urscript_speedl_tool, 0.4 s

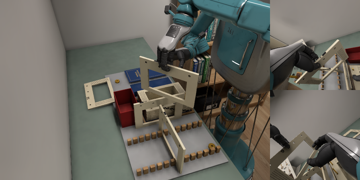R 116 478 704, -25 12 -96, -97 0 26, 45, tips 15 17 124, 24 76 125, 6 77 125. L 86 398 603, 1 100 0, 62 0 78, 3, tips 16 -37 124, 23 -55 125, 5 -54 125. Base. Camera 748, -3 64 77, 100 5 0

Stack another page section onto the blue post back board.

speedl(in_tool([0.005, -0.028, 0.134, -0.15, 0.23, 0.01]), a=5) # right
rq_move(137) # right
set_thumb([0.000, 0.000, 0.000]) # right
set_index([0.000, 0.000, 0.000]) # right
set_middle([0.000, 0.000, 0.000]) # right
speedl(in_tool([0.143, -0.042, 0.008, 0.00, -0.01, -0.65]), a=5) # left
rq_move(255) # left
set_thumb([0.000, 0.000, 0.000]) # left
set_index([0.000, 0.000, 0.000]) # left
set_middle([0.000, 0.000, 0.000]) # left
set_base([0.000, 0.000, 0.000])
